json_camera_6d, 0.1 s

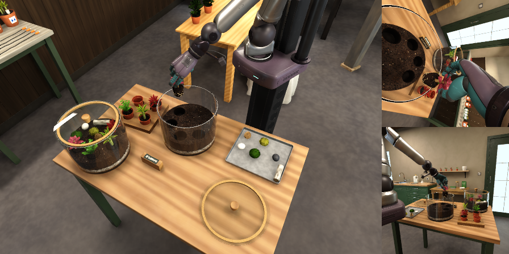R -56 -196 1043, -39 31 87, -55 68 -48, 35, tips 14 23 124, 24 73 125, 6 72 125, -10 42 58, -22 41 52. Base. Camera 930, -4 -66 -75
{"arm": {"position": [-0.056, -0.196, 1.043], "rotation": [0.742, 0.663, 0.098, -0.547, 0.684, -0.483], "gripper": 0.035, "thumb": [0.014, 0.023, 0.124], "index": [0.024, 0.073, 0.125], "middle": [0.006, 0.072, 0.125], "ring": [-0.010, 0.042, 0.058], "little": [-0.022, 0.041, 0.052]}, "base": [0.000, 0.000, 0.000]}

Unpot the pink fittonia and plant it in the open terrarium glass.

{"arm": {"position": [-0.055, -0.168, 1.076], "rotation": [0.743, 0.662, 0.097, -0.545, 0.683, -0.486], "gripper": 0.020, "thumb": [0.013, 0.030, 0.123], "index": [0.024, 0.071, 0.125], "middle": [0.006, 0.066, 0.123], "ring": [-0.010, 0.043, 0.057], "little": [-0.021, 0.041, 0.051]}, "base": [0.000, 0.000, 0.000]}
